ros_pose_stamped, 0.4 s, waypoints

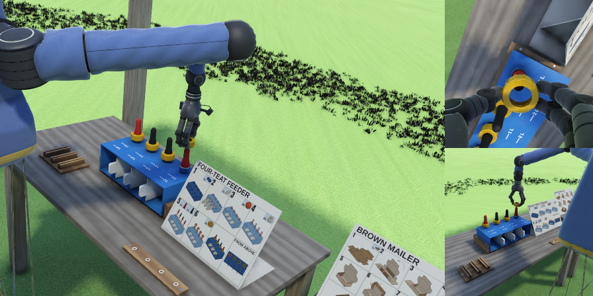R 758 -311 293, 0 0 -100, -98 -21 0, 47, tips 0 -34 176, 15 36 178, -15 34 178. Base. Camera -665 -1280 1093, 79 45 -43, 55 -83 14
pose: {position: {x: 0.7582, y: -0.3111, z: 0.2933}, orientation: {x: -0.778, y: 0.628, z: -0.002, w: 0.000}}
gripper: {position: 0.0467}
thumb: {thumb_x: 0.0000, thumb_y: -0.0342, thumb_z: 0.1761}
index: {index_x: 0.0152, index_y: 0.0362, index_z: 0.1778}
middle: {middle_x: -0.0152, middle_y: 0.0338, middle_z: 0.1778}
base: {forward: 0.0000, left: 0.0000, turn_left: 0.000}

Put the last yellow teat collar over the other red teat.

pose: {position: {x: 0.7606, y: -0.3095, z: 0.2553}, orientation: {x: -0.778, y: 0.629, z: -0.001, w: 0.001}}
gripper: {position: 0.0317}
thumb: {thumb_x: 0.0000, thumb_y: -0.0066, thumb_z: 0.1665}
index: {index_x: 0.0152, index_y: 0.0125, index_z: 0.1710}
middle: {middle_x: -0.0152, middle_y: 0.0110, middle_z: 0.1710}
base: {forward: 0.0000, left: -0.0001, turn_left: 0.000}
